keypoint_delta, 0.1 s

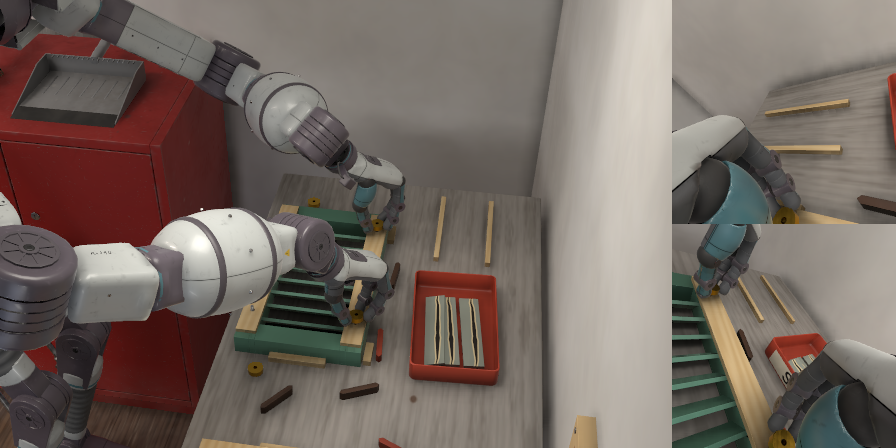R 29 1096 1119, 0 100 -1, 87 0 50, 17, tips 21 37 153, 34 74 154, 9 76 154. L 77 1098 1373, 0 100 0, -87 0 -49, 18, tips 21 -35 154, 34 -72 155, 9 -74 155. Base. Camera 1167, 0 63 78, 100 1 0

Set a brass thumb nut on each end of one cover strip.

R500501500513500507487500493t501511497i499495499m499494497 L500501500513501508486501493t502487497i499508498m500506498
